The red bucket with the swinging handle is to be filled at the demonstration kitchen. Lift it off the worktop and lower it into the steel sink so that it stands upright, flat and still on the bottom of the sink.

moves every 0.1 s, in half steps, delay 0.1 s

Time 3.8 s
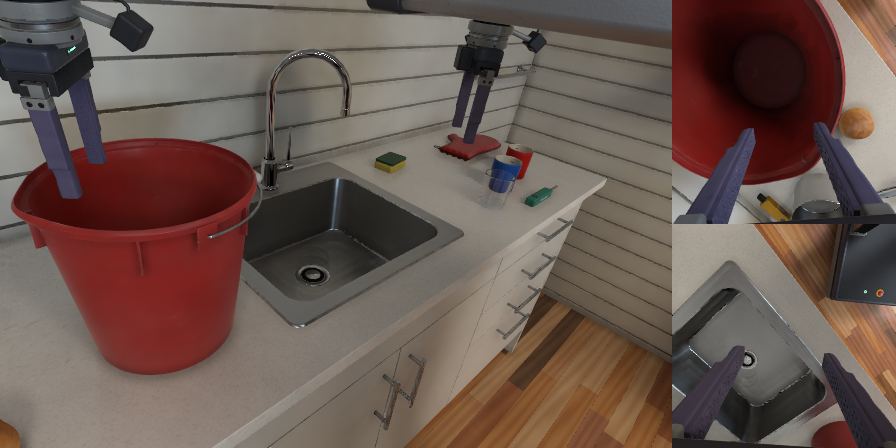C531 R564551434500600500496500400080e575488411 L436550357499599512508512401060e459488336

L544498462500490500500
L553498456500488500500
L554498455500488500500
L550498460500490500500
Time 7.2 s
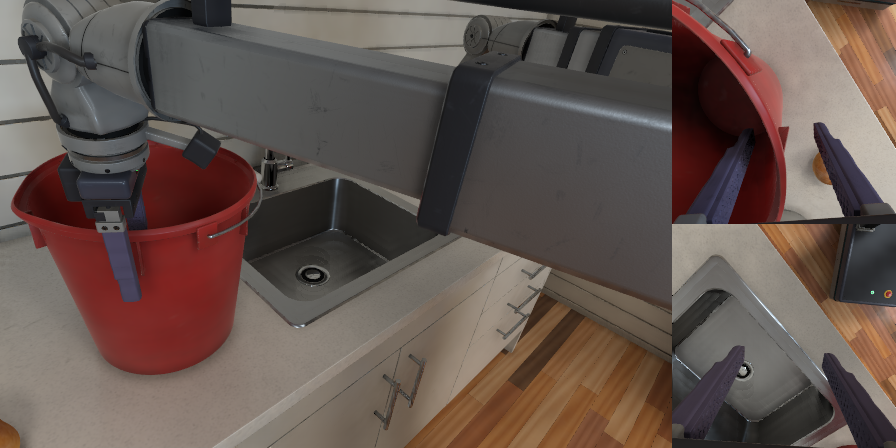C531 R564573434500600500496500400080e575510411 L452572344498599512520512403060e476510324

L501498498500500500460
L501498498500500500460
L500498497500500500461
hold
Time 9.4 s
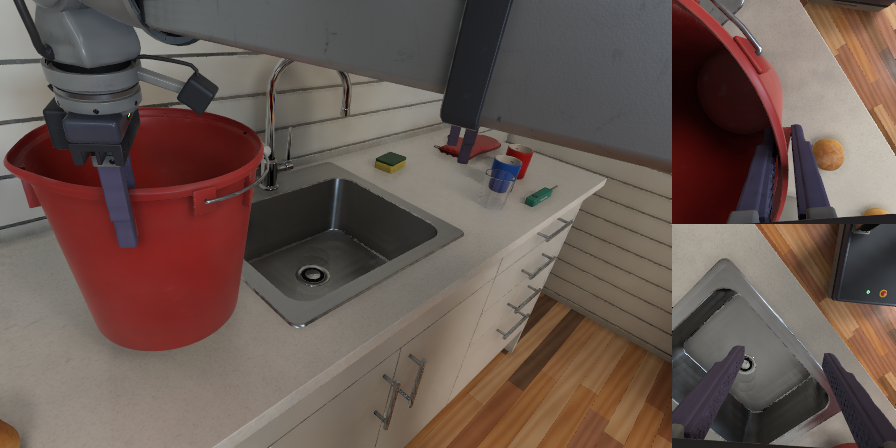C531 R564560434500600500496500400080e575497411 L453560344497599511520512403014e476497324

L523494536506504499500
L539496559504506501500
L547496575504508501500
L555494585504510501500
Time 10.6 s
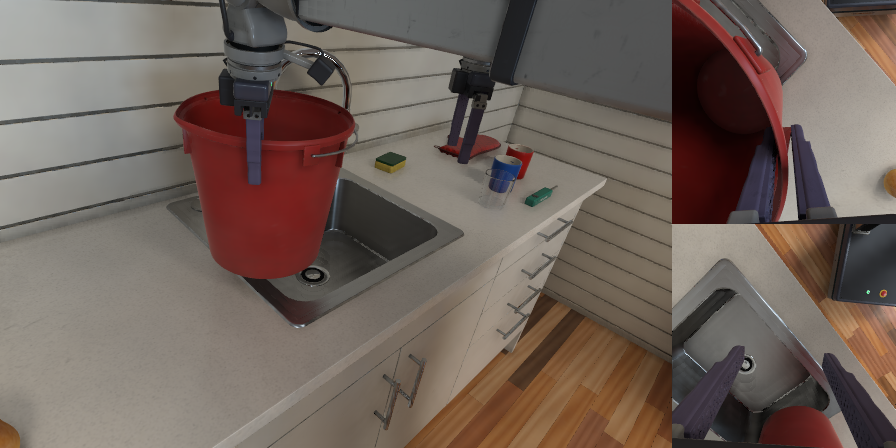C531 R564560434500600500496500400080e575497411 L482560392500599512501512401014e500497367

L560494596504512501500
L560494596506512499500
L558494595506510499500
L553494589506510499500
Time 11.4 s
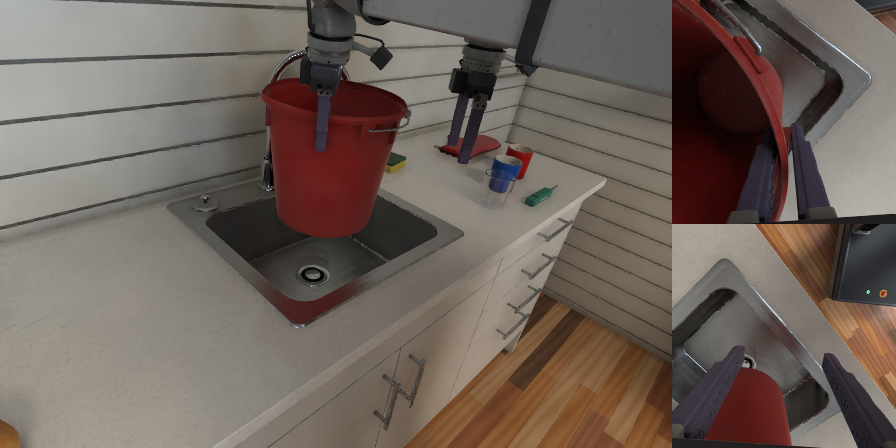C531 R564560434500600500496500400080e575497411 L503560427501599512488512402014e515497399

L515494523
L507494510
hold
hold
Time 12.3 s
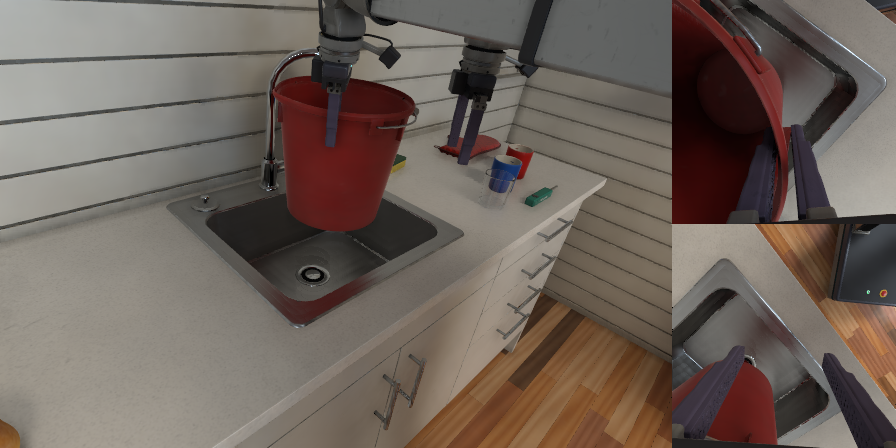C531 R564562434500600500496500400080e575499411 L505561431501599512486512402014e517499402

R500538497e500540500 L501536498e498540503
R500548497e500544500 L501546498e499544504
R500556497e500548500 L500554497e498548506
R501558498e502548501 L498554499e498548506
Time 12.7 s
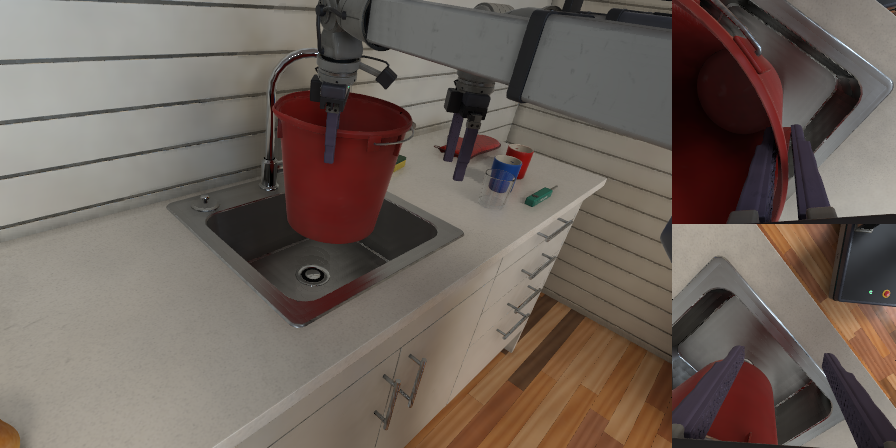C531 R564571434500600500496500400080e575508411 L505570431501599512486512402014e517508402

R501558498e502548501 L500556500e499548504
R501556498e502546501 L501552498e499546504
R500558497e500546500 L501556498e500546503
R501558496e500548500 L500554497e498548503
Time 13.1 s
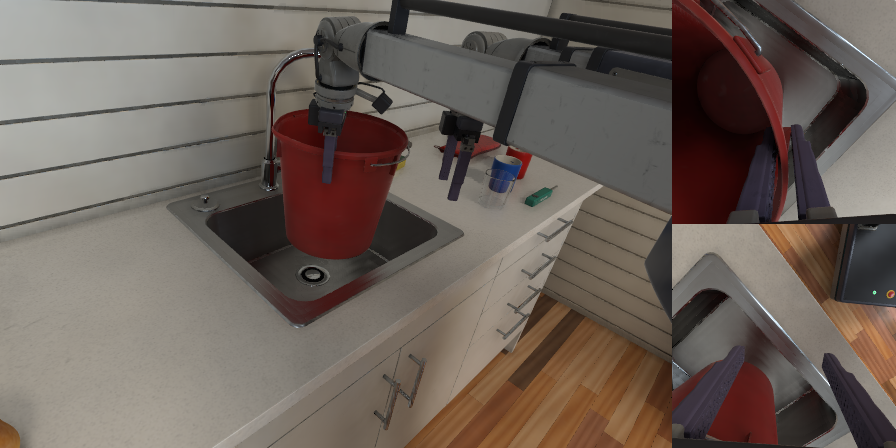C531 R564581434500600500496500400080e575518411 L505580431501599512486512402014e517518402

R500558497e500548500 L498554499e498548503
R500556497e500548500 L501554498e499548502
R500556497e500548500 L501552498e499548502
R500558497e500546500 L501554498e500546503
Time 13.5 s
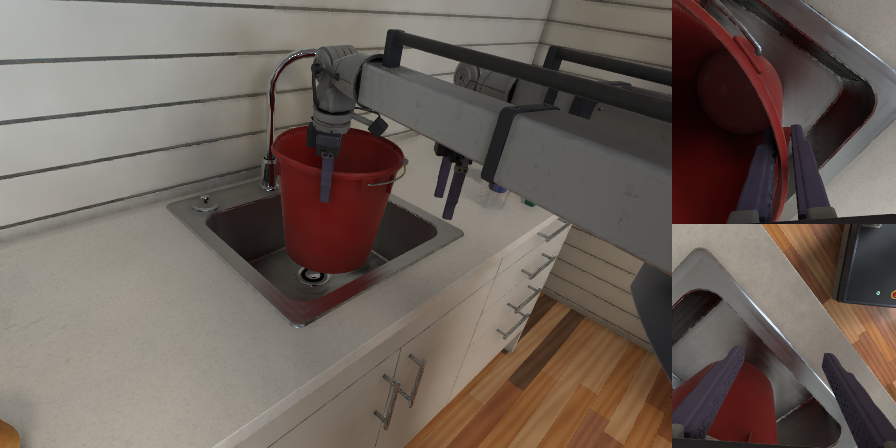C531 R564591434500600500496500400080e575528411 L505591431501599512486512402014e517528402

R501556498e502546501 L498552499e498546503
R501556498e502548501 L498554499e498548503
R501556498e502546501 L501552498e499546502
R500556497e500548500 L501554498e500548503
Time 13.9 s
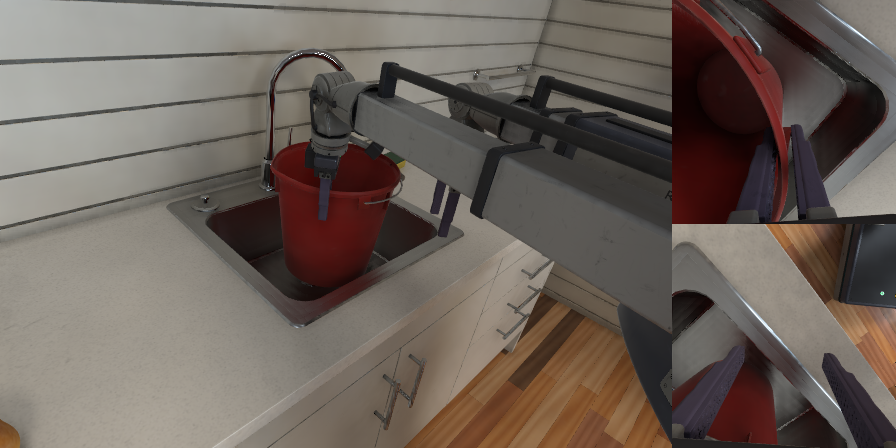C531 R564601434500600500496500400080e575538411 L505600431501599512486512402014e517538402

R500558497e500548500 L501554498e500548503
R500558497e500548500 L498554499e498548503
R500552497e500546500 L501550498e499546502
R501544498e500546500 L501542498e498546499
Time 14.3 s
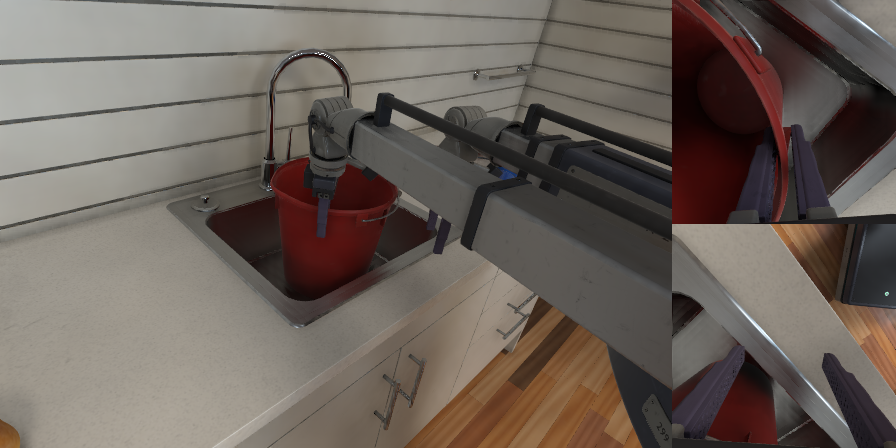C531 R564611434500600500496500400080e575548411 L505611431501599512486512402014e517548402

R501532498e500536500 L501528498e498536499
R501514498e502518501 L498512499e499518502
R500500497
hold
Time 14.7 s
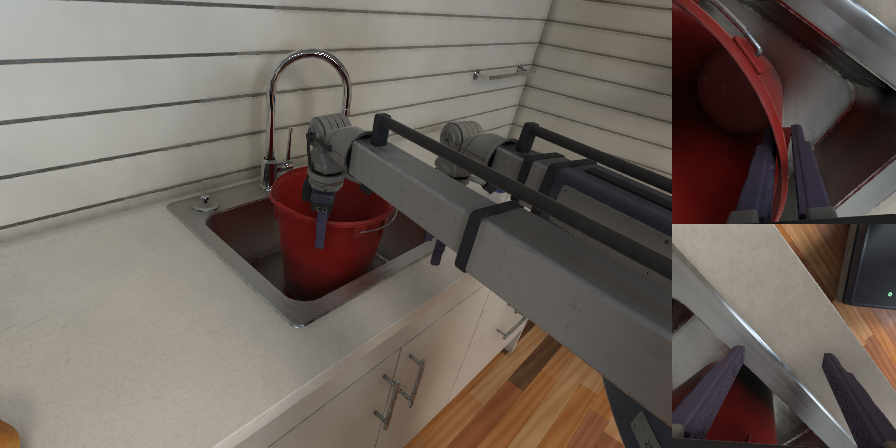C531 R564615433500600500496500400080e575553411 L505615431501599513486513402014e517553401

hold
L503500500498500499540
L503500500498500499540
L501500498500502500540
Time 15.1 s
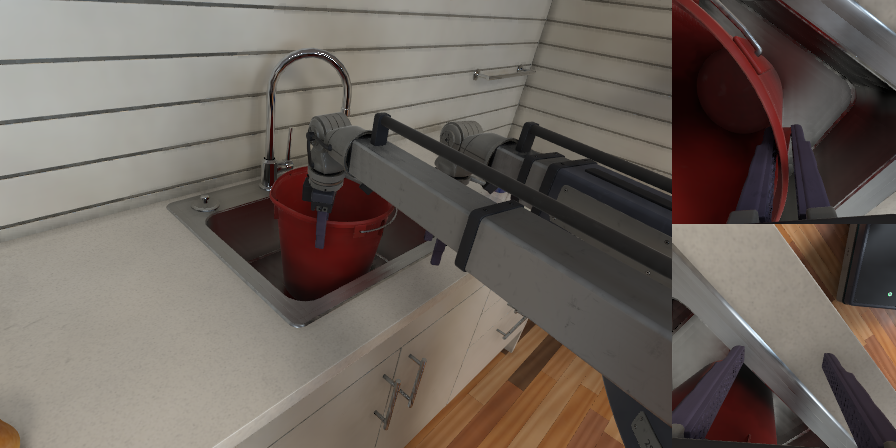C531 R564615434500600500496500400080e575553411 L505615431501599512486512402014e517553402

L501500498500502500540
L500498497500500500540
hold
L500496497
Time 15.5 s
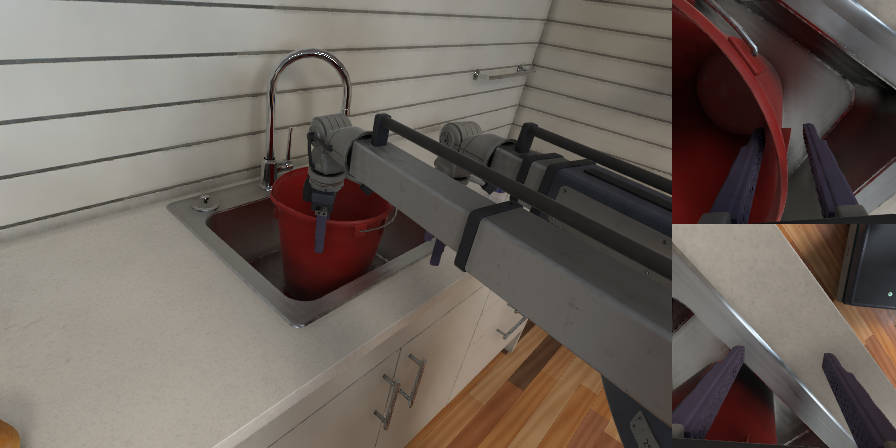C531 R564616434500600500496500400080e575553411 L505615431501599512486512402048e517553402

hold
hold
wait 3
R501494498 L500494497
R501484498e500488500 L500484497e499488502
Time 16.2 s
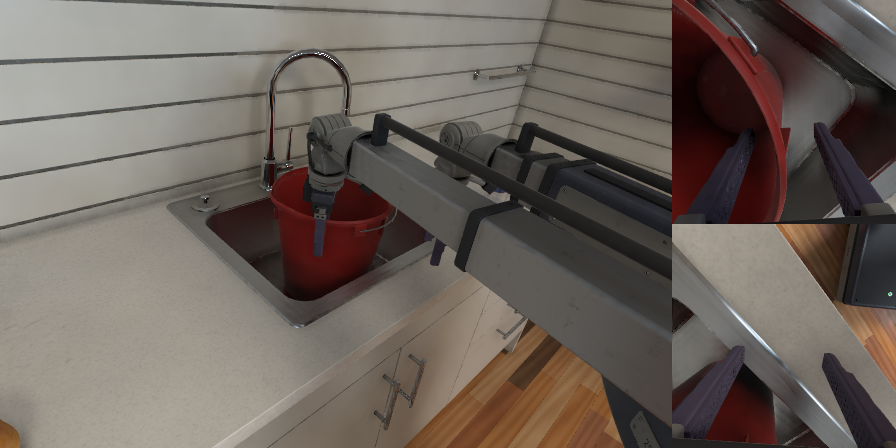C531 R564615434500600500496500400080e575553411 L505615431501599512486512402061e517553402

R500470497e500474500 L498470499e499474502
R498456499e499460502 L500456500e499460502
R498444499e499454502 L501444498e498454499
R501434498e500452500 L501434498e500452497
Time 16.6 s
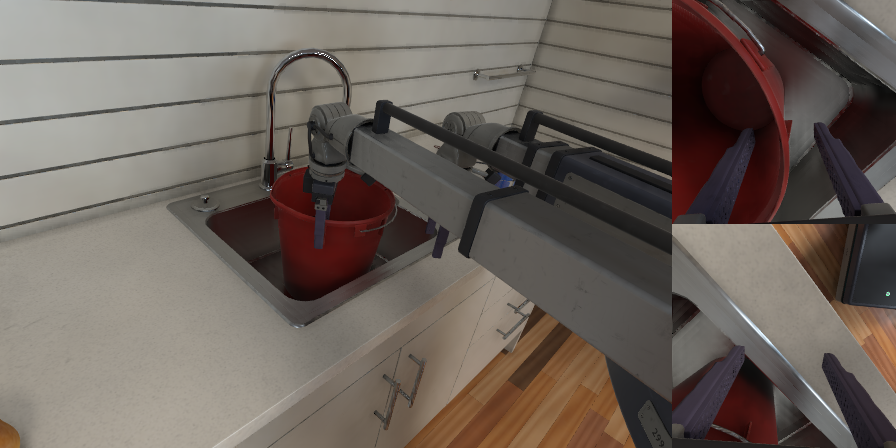C531 R564608434500600500496500400080e575545411 L505608431502599512486512402061e517545402

R501438498e500452500 L500438497e498452499
R500436497e500452500 L500438497e498452499
R498436499e500452500 L500436497e497452500
R500436497e500452500 L500436497e497452500
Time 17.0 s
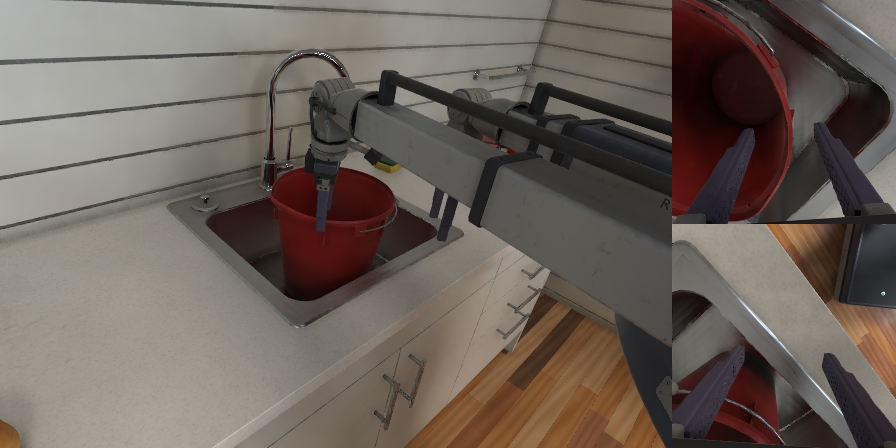C531 R564598434500600500496500400080e575535411 L505598431502599513486513402061e517535402

R501436498e500452500 L500436497e499452502
R500438497e500454500 L501438498e499454502
R498436499e500454500 L500438500e499454502
R500438497e500452500 L498438499e499452502
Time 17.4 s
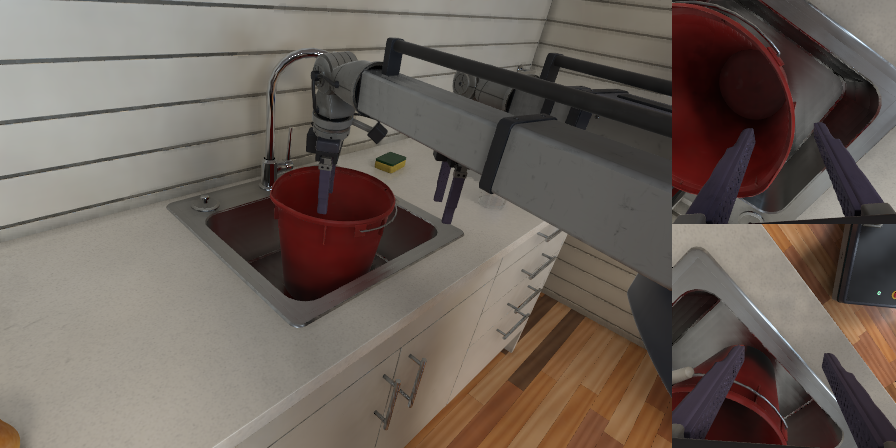C531 R564588434500600500496500400080e575525411 L505588431502599513486513402061e517525402

R501444498e500454500 L500446497e498454503
R501456498e500460500 L500458497e499460504
Re500478500 L501476498e499478504
hold
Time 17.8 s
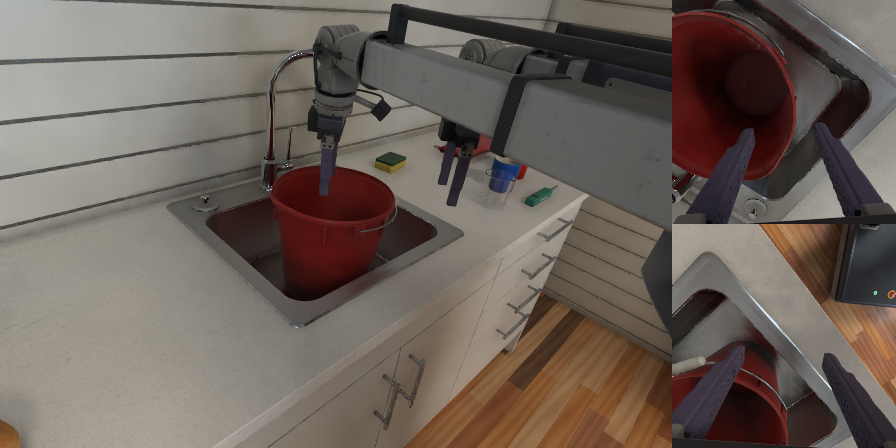C531 R564580434500600500496500400080e575517411 L505580431501599512486512402061e517517402

hold
hold
R500496497
L500496497
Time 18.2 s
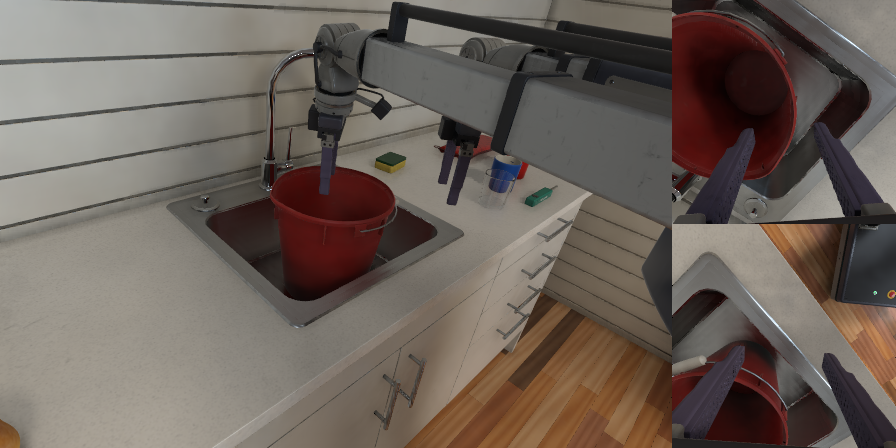C531 R564581434500600500496500400080e575518411 L505580431501599512486512402061e517518402

hold
hold
hold
hold
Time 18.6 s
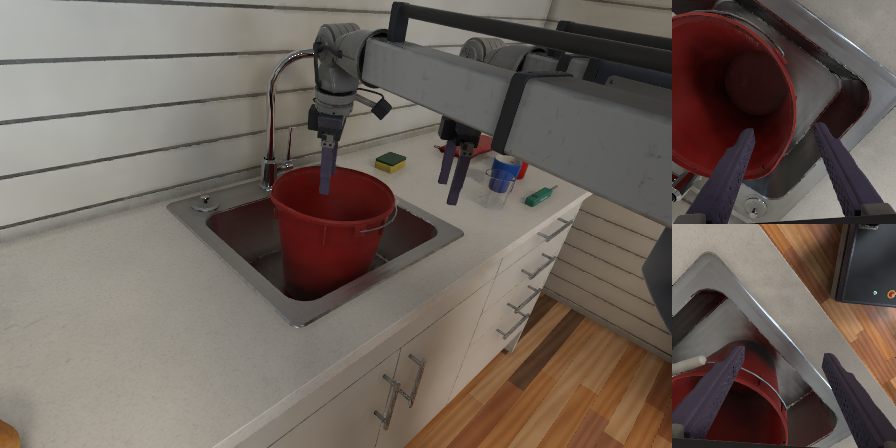C531 R564581434500600500496500400080e575518411 L505580431501599512486512402061e517518402

hold
